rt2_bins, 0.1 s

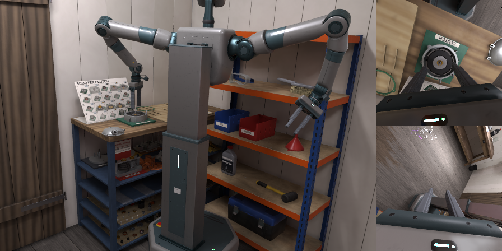R 15 -530 1044, -64 30 -71, -31 74 60, 42. L 76 562 975, 0 0 -100, -95 -30 0, 82. Base. Camera -1505 -943 1470, 80 54 -28, 57 -82 4

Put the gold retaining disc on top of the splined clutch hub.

0 128 128 128 128 128 128 170 145 125 129 128 128 127 91 128 128 128
